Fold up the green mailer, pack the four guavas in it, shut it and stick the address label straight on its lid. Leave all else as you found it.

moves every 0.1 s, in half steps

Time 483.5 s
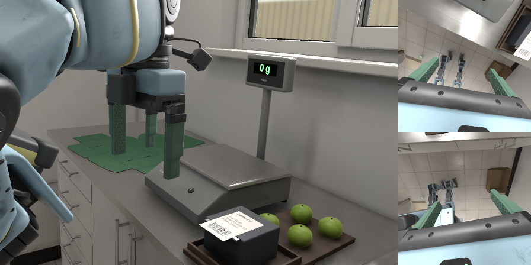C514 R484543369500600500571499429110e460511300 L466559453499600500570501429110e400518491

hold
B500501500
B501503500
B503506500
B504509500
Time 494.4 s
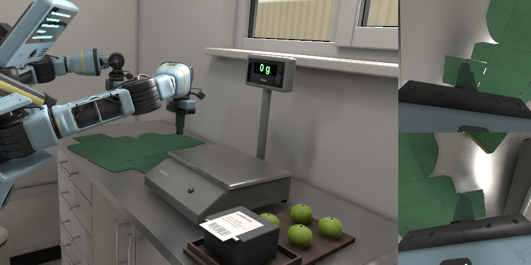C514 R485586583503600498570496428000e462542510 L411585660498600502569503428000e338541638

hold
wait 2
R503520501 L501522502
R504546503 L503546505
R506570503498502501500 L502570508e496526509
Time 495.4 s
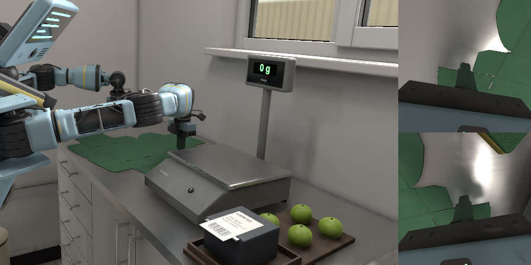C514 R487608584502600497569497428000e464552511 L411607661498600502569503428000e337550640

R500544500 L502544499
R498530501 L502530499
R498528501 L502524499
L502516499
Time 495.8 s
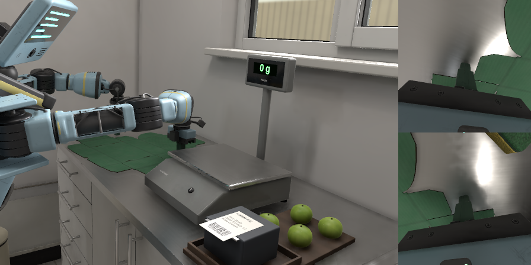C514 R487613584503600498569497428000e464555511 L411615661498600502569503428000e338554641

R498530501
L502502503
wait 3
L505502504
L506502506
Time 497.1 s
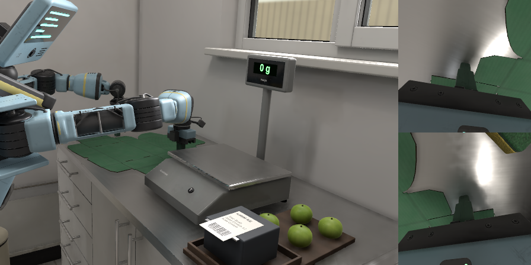C514 R487613584503600498569497428000e464555511 L412616661498600502569503428000e338555641

R480512522 L521508484
R476512527 L519508485
R480512522 L513508490
R485512518 L511508491
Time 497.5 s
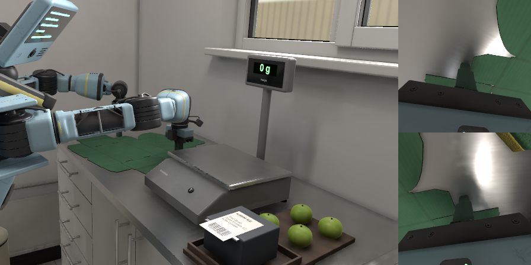C514 R485613587503600497569496427000e463555514 L414616658497600503569504428000e341555640

R489510513 L510506494
R490506510 L507502496
R491502509 L503498498
R493494508 L503490501
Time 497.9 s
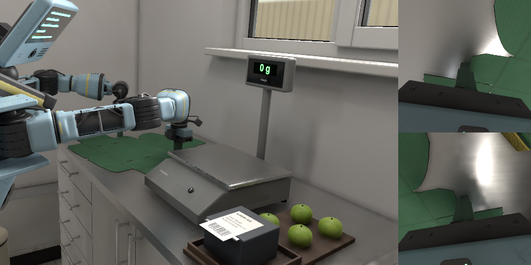C514 R484613588503600497569496428000e463555514 L416615657497600502569503428000e341555639

R494484506 L500480500
R497474502 L501474497
R496470505 L504472495
R493468508 L510470492
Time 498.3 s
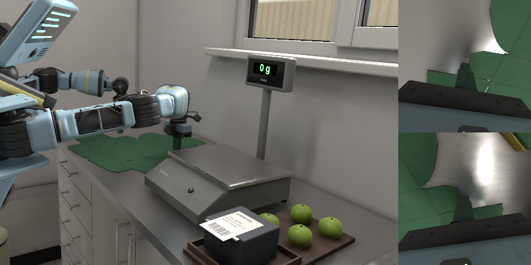C514 R483608589502600497569497428000e462553515 L416610657498600502569503428000e341552639

R490470510 L510470490
R487472514 L513472486
R494480506501500502500 L506482494499500498500
R511498487504500503500 L488500511496500497500
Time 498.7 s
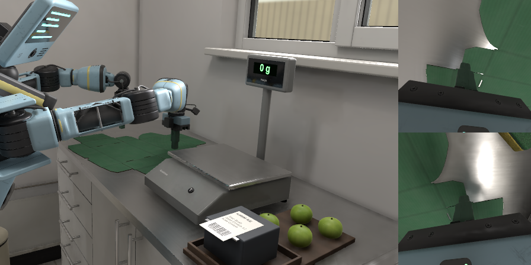C514 R481602591502600498569497428000e460550517 L418604655498600502569503428000e343550637

R523520476507500505500 L476520523493500492500
R524542477510500510500e524520461 L478542522490500490500
R516546487511500512500 L485546515490500490500
R508536493509500509500 L495536507491500491500
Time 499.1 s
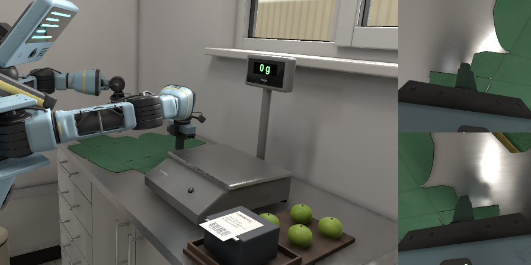C514 R485609587495600504569506428000e465554510 L414611659504600495569494428000e336554641

R501520497506500506500 L499520503494500494500
L500510500
R500502500 L499502498499500498500
hold
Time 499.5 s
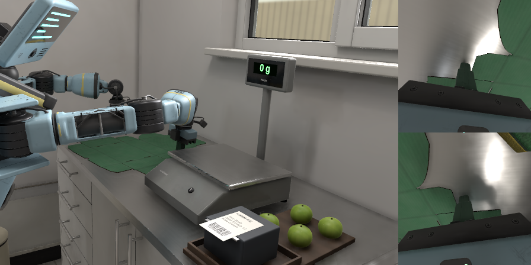C514 R485612587493599507569510428000e466556508 L414614659507599493569489428000e335556642

hold
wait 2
L499500498
hold
L499500498
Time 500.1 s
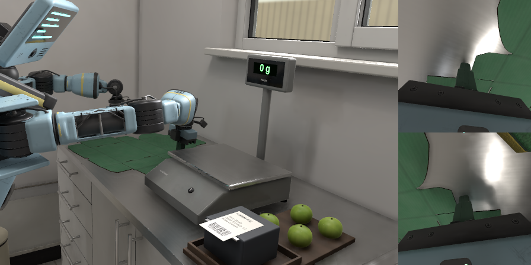C514 R485612587493599507569510428000e466556508 L414614659508599492569489428000e335556642

hold
hold
R490510503490500490500 L505512497511500512500
R482518508480500481500 L508522493521500521500
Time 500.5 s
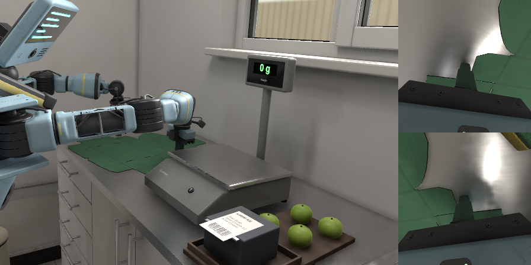C514 R484613587496600504569506428000e465556510 L414615659504600496569494428000e336556642

R483514510485500485500 L511516491515502515500
R483510511 L511510491
R484510513 L512512489
L510510490
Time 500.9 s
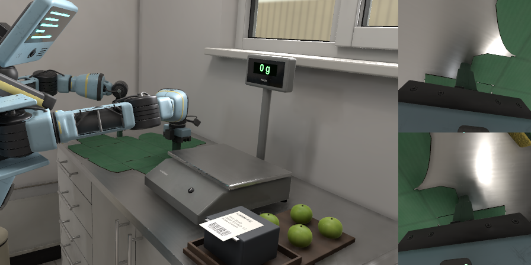C514 R483613588503600497569496427000e463554514 L415615658498600503569504428000e341555639

R491508509 L510508492497500499500
R492504507 L508504493e505494497
R494496506 L506496494
R494488506 L504488495
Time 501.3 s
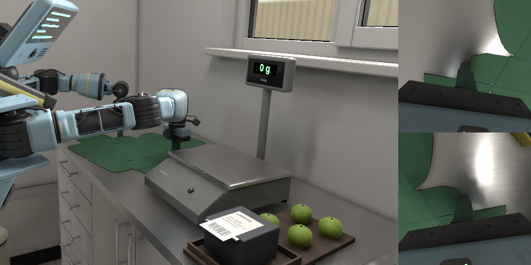C514 R482613589503600497569496428000e462554514 L416615657497600503569504428000e341554639

R493476508 L506478494
R490470508 L509472491
R488468511 L511468487
R485468515 L515466485
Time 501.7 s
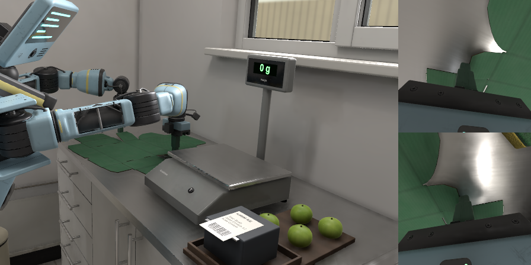C514 R481607590503600497569496428000e462552515 L416609656497600503569504428000e342552638

R483468519 L518468483
R484474516 L516476484
R498494501505500504500 L500494500495500496500
R515514485507500508500 L485514515493500492500
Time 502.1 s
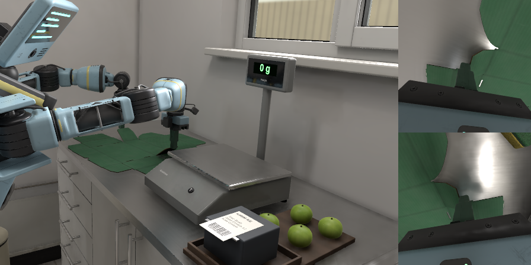C514 R480603590501600498569498428000e461550516 L417605655499600501569502428000e343549637

R522534478510500510500 L479534521490500490500
R517544481513500511500 L482544517489500488500
R509540488510500510500 L490540510490500490500
R504526495507500508500 L497526504493500492500
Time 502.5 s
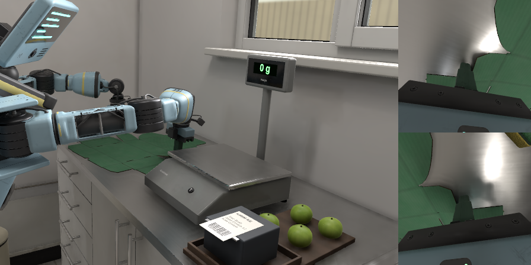C514 R483611587493600506569509428000e465555509 L414613658506600494569491428000e336555642

R501510502504500503500 L500512500495500496500
R500504500
L500500500500500500500
hold
hold
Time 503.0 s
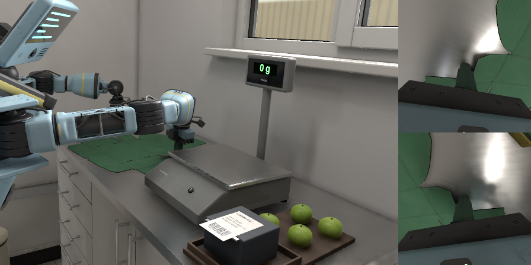C514 R483612587493599507569510428000e466556508 L414614658507599492569489428000e335556642

hold
R490498510506500506500 L513496490495500496500
R479492521511500512500 L523490480489500488500
R475474525516500516500 L528474473483500482500
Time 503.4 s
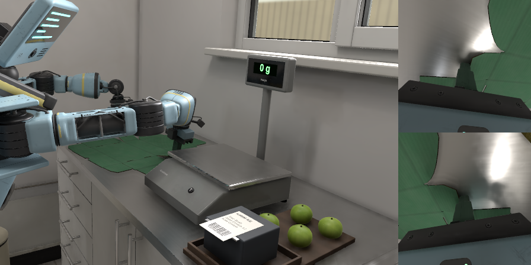C514 R481611589487598512568518429000e466557508 L417613656513598487568482429000e336557642

R472454532520500519500 L533456468479500479500
R455450546521500518500e498488508 L546452451480502481500
R443462559519500517500 L558466440484502484500
R444482561514500513500 L560486444488500486500e524502489
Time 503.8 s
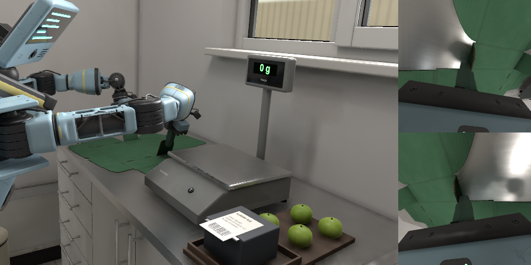C514 R472601599475593526565536432000e465555509 L427604646525593474564464432000e337557641

R443500562511500512500 L558504445489500488500e532506487
R447526552510500510500 L551530448490500490500
R459544541509502509500 L540546462491500491500
R474546528 L528544476
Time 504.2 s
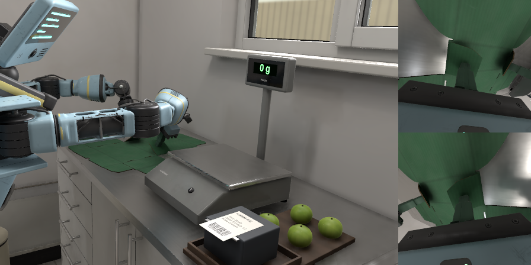C514 R461608610469590532562545435000e463560515 L436611636531589468562455435000e343561639

R486534517 L515532485
R498494501498500497500 L501494497504500503500
R508456489493498492500 L489456509508500507500
R523426476485498485500 L474428524515500515500
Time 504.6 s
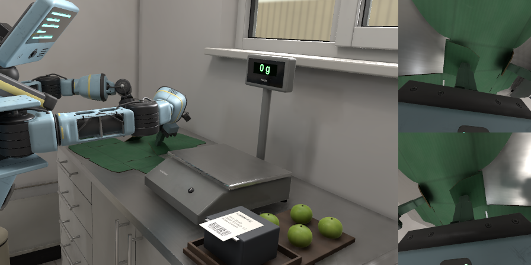C514 R461606610471591530563541434000e462559517 L437608635529591470563458434000e344559638

R531420462478500480500 L459420534522500522500
R534434438479500479500 L435434536521498521500
R532460414482498485500 L413458532516498516500
R525478397486500487500e533466420 L397478525513500516500e423468529
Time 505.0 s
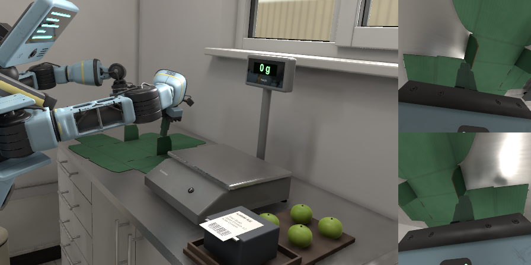C514 R469592594486598515568520429000e463548512 L420594644515598486568480430000e338549640

R510488394487500489500 L394490511512502514500e413474525
R484504397488500491500 L398506486511500512500e410488523
R459518406488498491500 L405520461509500511500e416494517
R444526412489500492500 L411528447508500510500
